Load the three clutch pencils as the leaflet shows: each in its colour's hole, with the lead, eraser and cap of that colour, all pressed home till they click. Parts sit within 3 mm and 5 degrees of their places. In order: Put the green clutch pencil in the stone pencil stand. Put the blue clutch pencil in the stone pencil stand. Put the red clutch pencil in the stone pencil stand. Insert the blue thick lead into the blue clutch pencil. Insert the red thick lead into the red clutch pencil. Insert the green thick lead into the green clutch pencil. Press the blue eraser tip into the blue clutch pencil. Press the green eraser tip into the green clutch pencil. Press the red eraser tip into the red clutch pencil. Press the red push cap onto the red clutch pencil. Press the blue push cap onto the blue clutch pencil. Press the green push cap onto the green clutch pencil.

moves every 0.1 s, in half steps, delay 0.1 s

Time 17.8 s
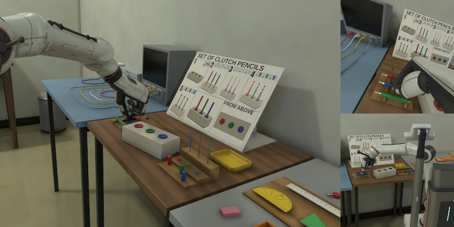C519 R469586497487595528592501540000t522563675i523578677m509562599r486558588l470557579e422514362

R505444489486494492500t500504499i500496499m500500499
R505452487479492487500t500497501i499502501m500500507r500499506l500499506
R504470491484494491500i500499501
R502490496493496497500i500497501
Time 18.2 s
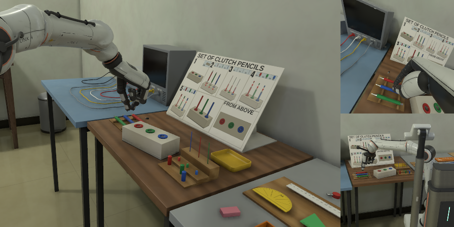C519 R470575495492598520590499543000t521561676i523579678m509562600r486558589l470556581e422514363

R501500498i500495500
Rt501502499i501495499l501500500
Rt501513496i502487495m500500498r500500498l501500498
R485508494506502502500t501510497i501491496
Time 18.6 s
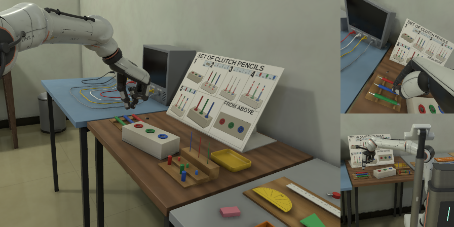C519 R470574494493598516590499544000t521558677i523577679m509562606r486557594l470556585e422514364

R466524488512504507500t500500499i500500499m500500499r499500500l500500499
R455534483516504509500t500491500i499507500m500500501l500500501
R458538482516506509500t500488500i499509500r500500502
R469540487510504506500i499507501
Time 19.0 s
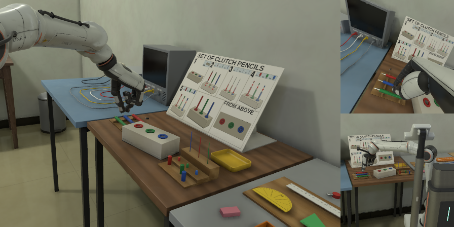C519 R463580492489596525591500542000t521555676i523580678m509562605r486557593l470556584e420512356

R485540494
R497532497
R501522498500500500500
R502514496
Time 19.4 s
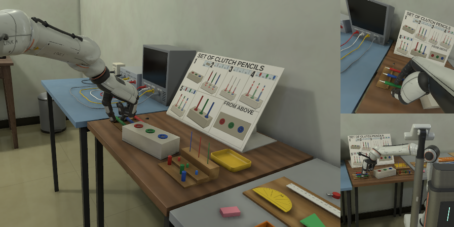C519 R460587492488595529591500541005t521548676i522585678m509562605r486557594l470556584e420512355

R499512497
hold
Ri500499499
hold
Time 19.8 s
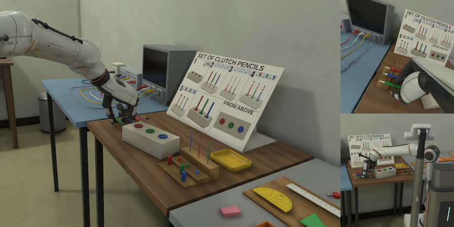C519 R460589492488595528591500541005t521548676i522585679m509562605r486557594l470556584e420512355

hold
Rt500501500
R503496499
hold
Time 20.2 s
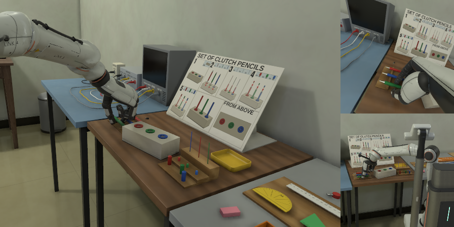C519 R460589492488595528591500541004t521548676i522585678m509562605r486557594l470556584e420512355

hold
Ri500501501
R501498498
R505498498500502500500
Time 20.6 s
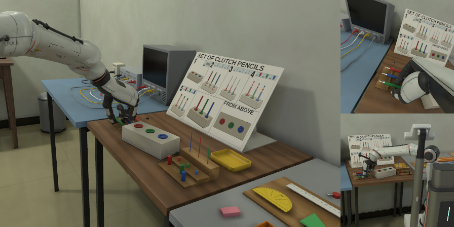C519 R460588492488595528591500541004t521549676i522585678m509562605r486557594l470556584e420512355

R507500499500504500500
R504502500
R501504498
R501502498
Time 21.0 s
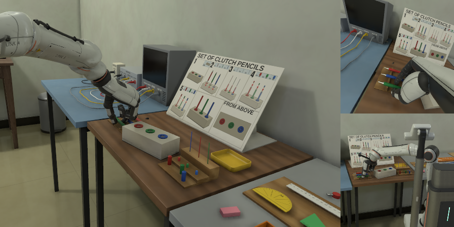C519 R461589492488595528592500539004t521548676i522585679m509562605r486557594l470556584e420512356

hold
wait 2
Ri499500499
R498500499
R498502499
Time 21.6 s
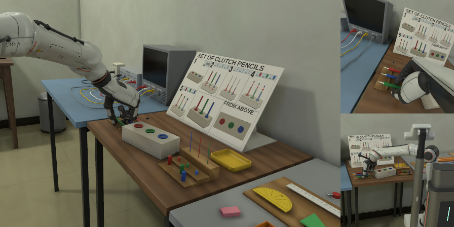C519 R461589492488595528592500539004t521548676i522585678m509562605r486557594l470556584e420512356

Ri500501501
R501500498
hold
R501500498
R501498498
R501496498i499502500
R501498498
R501502498
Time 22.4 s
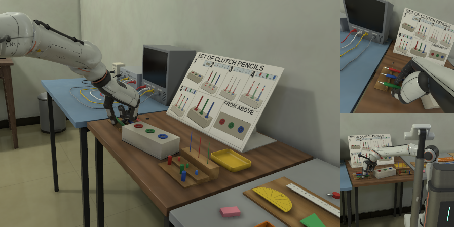C519 R461589492488595528592500539004t521548676i522585678m509562605r486557594l470556584e420512356

hold
hold
R498498499
R498494499
R499496497
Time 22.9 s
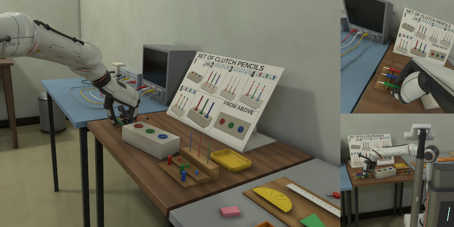C519 R461589492488595528592500539004t521548676i522585678m509562605r486557594l470556584e420512356

R501500498
R501502498
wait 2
Rt500504500i500496500
hold
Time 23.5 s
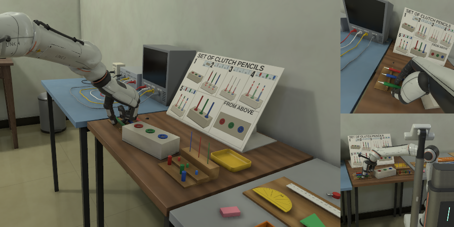C519 R461589492488595528592500539004t521548676i522585678m509562605r486557594l470556584e420512356

Rt500504500i500495500
Rt500498500i501495500
Rt500501500i500499500
Rt501507498i501494497m500499499r500500498l500500499
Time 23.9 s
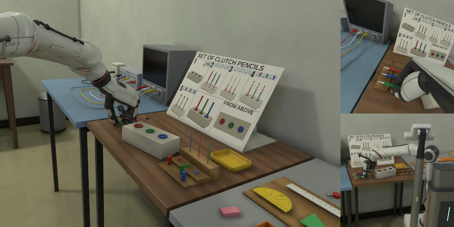C519 R461589492488595528592500539000t521551677i523581679m509562605r486557594l470556584e420512356

Rt501509497i501494497m500499497r500500496l500500497
Rt501510497i501492497m500500496l501501497
Rt501510497m500500496r500501497l501501497
Rt501510497i502490497m500500496r500501497
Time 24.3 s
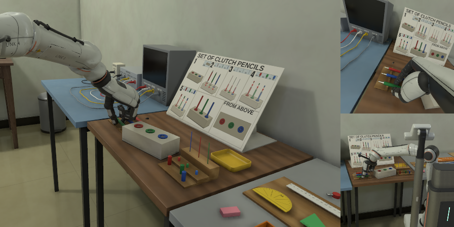C519 R461589492488595528592500539000t522552676i523579678m509562602r486557590l470556581e420512356

Rt501511497i502489497l500500498
R501486498t501512497i502488497m500500497r499501498l500500498
R502462496t501513496i502488496m500500497r499501497l500501497
R502446494496498498500t501514496i502486495m500500496r500501496l501501497
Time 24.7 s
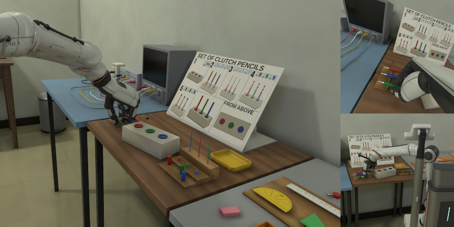C519 R461589492488595528592500539000t522553676i523579678m509562598r486558587l470557579e420512356

R505446493486492492500m500500496r500501496l501501497
R507454494478488486500t502516495i502485494m500500496r500501496l500501497
R508456492472486484500t503517494i503484494m500501497
R508458490471486481500t503519494i503483494r499501498
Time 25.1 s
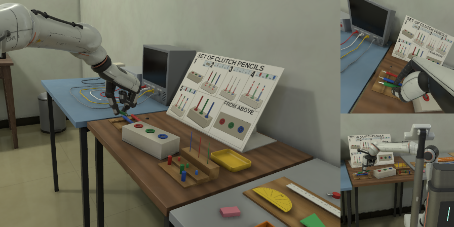C519 R462578490492598519590499544000t521553676i523578678m509562593r486559583l469558575e420513357

R507458488471486481500i503482493
R507458488472486479500t504520493i503481493r500501500
R510460487474486480500t504521493i503480492m500500501r500500501l501500501
R511466485473486478500t504522492i503479491
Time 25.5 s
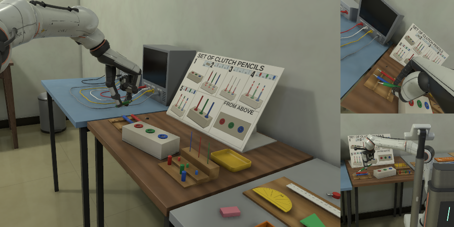C519 R465569487506600498585496553000t521553676i523579678m509563591r485560581l469559574e420514364

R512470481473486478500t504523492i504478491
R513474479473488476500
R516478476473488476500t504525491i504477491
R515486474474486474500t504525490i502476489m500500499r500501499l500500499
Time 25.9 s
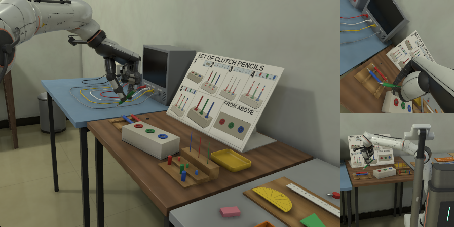C519 R469561481526594478577493563000t521554676i525579678m509563592r486560582l469559575e419516369

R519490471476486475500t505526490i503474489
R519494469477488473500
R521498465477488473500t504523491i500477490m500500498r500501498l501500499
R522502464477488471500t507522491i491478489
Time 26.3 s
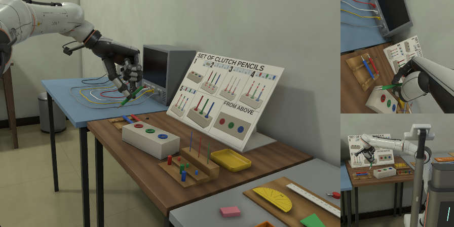C519 R474559476543584467570491570000t519556675i536575678m509563592r486560581l469559574e418515367

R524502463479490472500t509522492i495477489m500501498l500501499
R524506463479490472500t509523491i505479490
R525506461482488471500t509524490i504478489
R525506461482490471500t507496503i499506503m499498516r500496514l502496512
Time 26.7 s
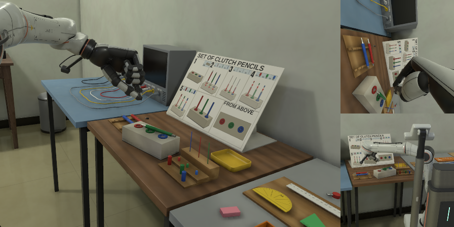C519 R480559467565564459561489579000t515560674i524571675m509564589r486561580l469560573e417513360

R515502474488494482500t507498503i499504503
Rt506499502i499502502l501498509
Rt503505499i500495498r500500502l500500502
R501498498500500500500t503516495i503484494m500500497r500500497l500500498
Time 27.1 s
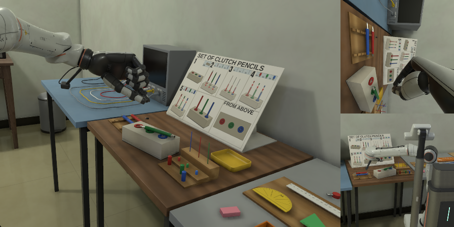C519 R484559462573554458556488582000t520557677i523576679m509562605r486557593l470556584e417512357

Rt502511496i501492497m500500497r500500497
Rt500489503i498517504m500500499
Rt500468505i497549504m500500502r500500501
Rt499443503i496567498r500500502l500500501
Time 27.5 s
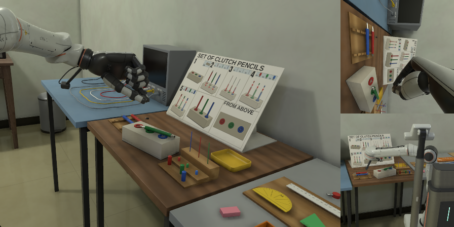C519 R484559462573554458556488582000t521553678i522585681m509562603r486557591l470556582e417512357

Rt502450499i499548495m500500502r500500503l500500502
Rt502464495i501525494
Rt501478495i502509498
Rt500488497
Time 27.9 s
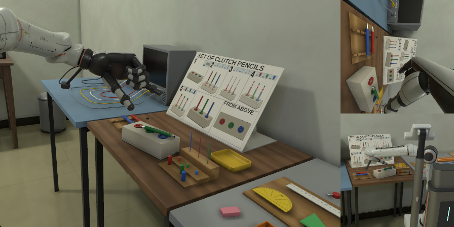C519 R484559462573554458556488582086t522496679i520644677m509562605r486557594l469555584e417512357

hold
R502500496501500503500t500507501i500489502
R505500493503498508500t500513501i500484502
R509498489507498514500t500512501i500487501
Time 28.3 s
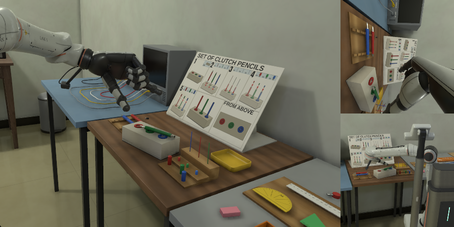C519 R484559462573554458556488582095t522487676i522645677m509562605r486557594l469555584e417512357

R515498485511498520500t500512500i500489500
R516498483513496525500t499512500i499489500
R516498483514496528500t499511500i499489500
R519498482516496528500t500511500i500489500
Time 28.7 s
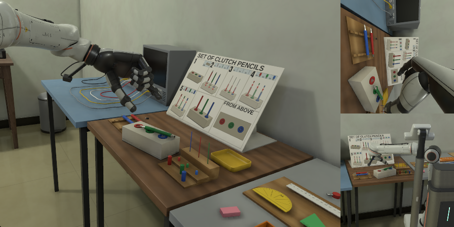C519 R486560460564568464556491582065t521507677i521624678m509562605r486557594l469555584e418511349

R519500482516496528500t500510500i500489496
R519500480516496528500t500509499i500489489
R519500480516496528500t500509494i502488480
R521498481516498528500t500509487i502489484
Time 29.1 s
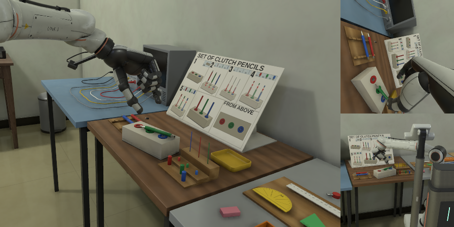C519 R490561456548584474555494583044t521520676i521607669m509562605r486557594l469555584e417511342

R519500480516498528500t501508483i502490491
R519500482514498528500t500503491i501490498
R521502481514498528500t501506491i501489500
R521502481516498528500t502511495i501495500
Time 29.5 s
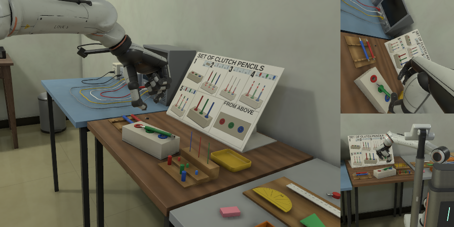C519 R492562454532593483555496584028t522529660i524595657m509562605r486557594l469555584e416511340

R521502481516498528500t502511496i501496500
R519504482514500528500t501508499
R517510485511500524500
R514516486511500520500
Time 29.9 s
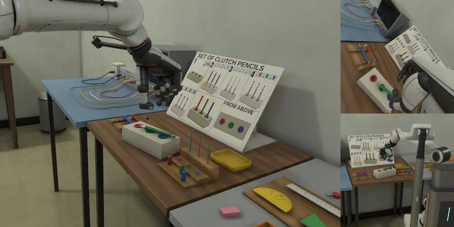C519 R496563451512599494554499584013t524541655i525588657m509562605r486557594l469555584e416511339

R511520489507500514500t500502500
R506522492505500509500
R502524494t500503500
R500522496t500501499i500497499r500500499
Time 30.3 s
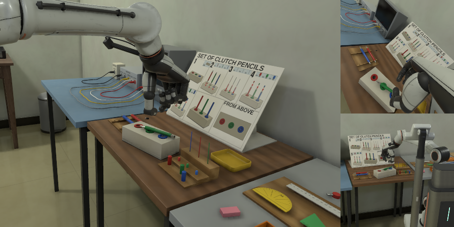C519 R498568449500600500554500584010t524544655i525588657m509562605r486557594l469555584e416511340

R499520497i499499500r499500500
R500516500t500501500r499500500
Rr500500501
Rr501500500
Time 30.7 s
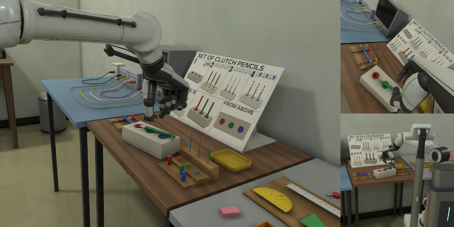C519 R498572449500600500554500584008t524545654i525587657m509562605r485557594l469556584e416511340

hold
hold
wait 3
R502516496
R502534496
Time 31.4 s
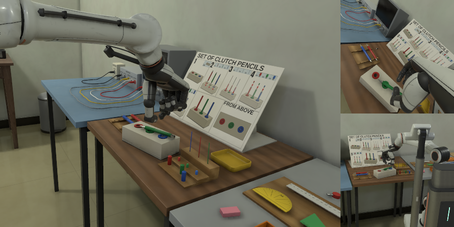C519 R498573449500600500554500584008t524546655i525587657m509562605r486557594l469556584e416511340

R502536496
R500524496
R500518496
R499516497i501500500
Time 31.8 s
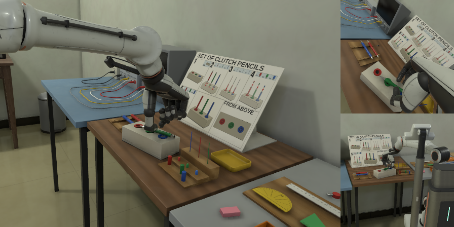C519 R498580448500600500554500584008t524546655i525587657m509562605r486557594l469556584e416511340

R501514498
R501514498
Ri499500500
hold
